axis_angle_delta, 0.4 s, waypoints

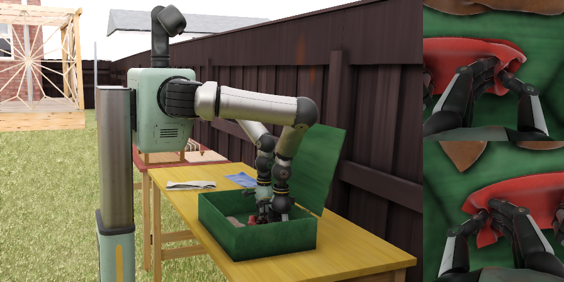R 480 -120 34, 1 1 -100, 2 100 1, 3, tips 0 -17 144, 23 0 145, 0 4 146, -23 1 146. L 478 15 33, 0 0 -100, 2 100 0, 3, tips 0 15 144, 23 -2 146, 0 -6 147, -23 -3 146. Base. Camera -255 -1359 634, 34 92 -18, 94 -34 1

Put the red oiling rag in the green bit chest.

right position: -0.1 -1.1 -0.2; rotation: -0.79 -0.05 0.62 0.1; gripper: 4.5; thumb: 0.0 -1.6 0.1; index: 0.0 3.1 0.1; middle: 0.0 2.8 0.0; ring: 0.0 3.0 0.1
left position: 0.0 1.0 0.0; gripper: 4.4; thumb: 0.0 1.8 0.1; index: 0.0 -2.8 0.1; middle: 0.0 -2.4 0.0; ring: 0.0 -2.8 0.1
base: 0.0 0.0 0.0
